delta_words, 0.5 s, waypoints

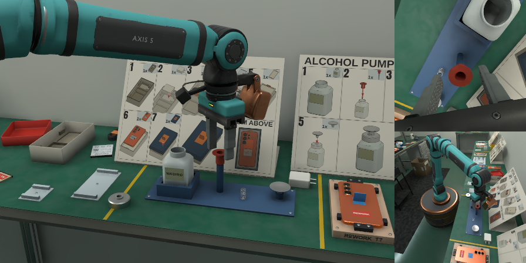R 46 405 876, 0 100 0, -52 0 85, 56. Camera 518, 0 38 92, 100 1 0

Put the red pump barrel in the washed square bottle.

R up 12 away 1 tipaway 0 close 25
